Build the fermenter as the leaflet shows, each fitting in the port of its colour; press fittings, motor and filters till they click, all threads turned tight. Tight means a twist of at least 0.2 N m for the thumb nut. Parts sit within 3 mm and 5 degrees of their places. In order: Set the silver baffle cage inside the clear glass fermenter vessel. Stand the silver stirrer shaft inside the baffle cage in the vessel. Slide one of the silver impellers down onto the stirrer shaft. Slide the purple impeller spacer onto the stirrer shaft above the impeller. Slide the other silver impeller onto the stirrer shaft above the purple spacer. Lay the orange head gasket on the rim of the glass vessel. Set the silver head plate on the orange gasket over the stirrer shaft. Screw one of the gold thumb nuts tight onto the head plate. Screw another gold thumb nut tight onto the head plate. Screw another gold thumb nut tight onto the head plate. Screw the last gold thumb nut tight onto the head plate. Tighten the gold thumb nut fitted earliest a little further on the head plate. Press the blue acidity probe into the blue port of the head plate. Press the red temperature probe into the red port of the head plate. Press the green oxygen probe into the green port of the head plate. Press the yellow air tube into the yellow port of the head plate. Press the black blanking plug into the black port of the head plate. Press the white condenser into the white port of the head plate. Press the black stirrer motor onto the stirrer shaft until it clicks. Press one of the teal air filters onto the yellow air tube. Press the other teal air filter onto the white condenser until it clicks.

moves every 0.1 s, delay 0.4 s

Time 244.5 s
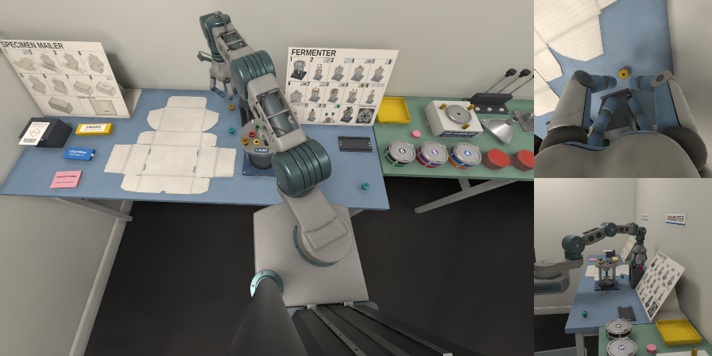C567 R456664426500600500593500537036t500472657i527500657m500527657r472500657e490590363

R500513500
hold
hold
hold
Rt500506500i494500500m500494500r506500500
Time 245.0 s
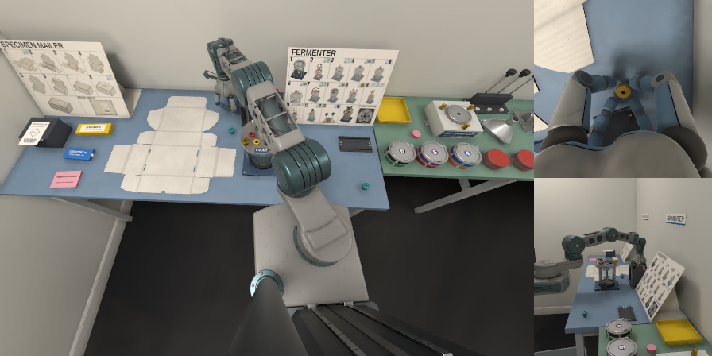C567 R456682426500600500593500537036t500472657i527500657m500527657r472500657e489598365

Rt500512500i488500500m500488500r512500500
Rt500512500i488500500m500488500r512500500
Rt500502499i498500499m500499499r501500499
Rt500503496i494500495m500494495r505500495
Rt500507495i488500492m500488492r511500493
R500498500t500506496
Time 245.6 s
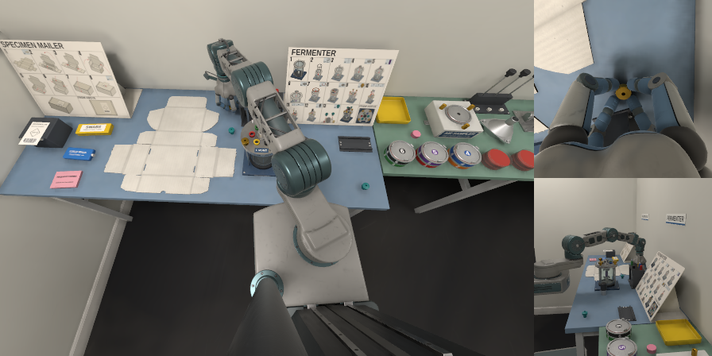C567 R455683426500600500593500537022t500480658i521500658m500521658r479500658e489599365

R500491500i490500495m500490495r509500496
R500482500
R500475500
R500469500t500506497i489500495m500490495r510500495
R499465498t500507497i487500494m500488494r512500494
